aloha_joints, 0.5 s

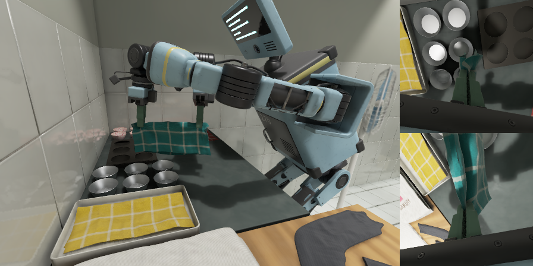R joints 130 -6 -78 79 92 -82 98, 471 175 191, 8 33 -94, -19 -92 -34, 3. L joints 132 16 -83 58 -90 97 -151, 665 134 190, 11 -2 -99, -21 -98 0, 2. Torso joints 317. Base. Camera 567 776 357, -15 -94 -30, -99 15 3
[2.312, 0.286, -1.454, 1.004, -1.576, 1.700, -2.630, 0.02, 2.277, -0.100, -1.366, 1.374, 1.606, -1.439, 1.706, 0.03, 0.317, 0.000, 0.000, 0.000]

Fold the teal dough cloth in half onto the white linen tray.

[2.314, 0.290, -1.452, 1.012, -1.575, 1.702, -2.626, 0.01, 2.279, -0.100, -1.365, 1.380, 1.606, -1.440, 1.711, 0.05, 0.317, 0.106, 0.043, 0.259]
